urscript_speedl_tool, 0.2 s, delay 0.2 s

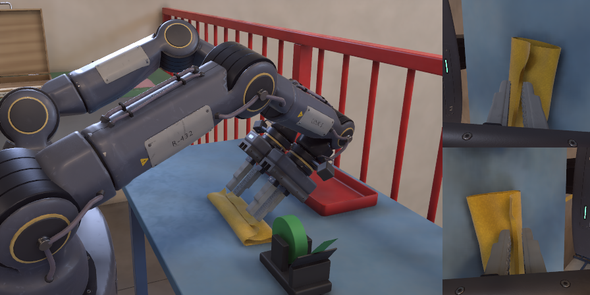R 70 429 825, -66 71 -24, -66 -71 -25, 13. L 32 430 937, -66 71 -25, 67 71 24, 13. Base. Camera 474, 0 34 94, 100 0 0

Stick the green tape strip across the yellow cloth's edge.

speedl(in_tool([0.009, 0.017, -0.105, 0.52, 0.00, 0.00]), a=5) # right
rq_move(151) # right
speedl(in_tool([0.097, -0.032, -0.073, -0.61, 0.01, 0.00]), a=5) # left
rq_move(225) # left
set_base([0.000, 0.000, 0.00])
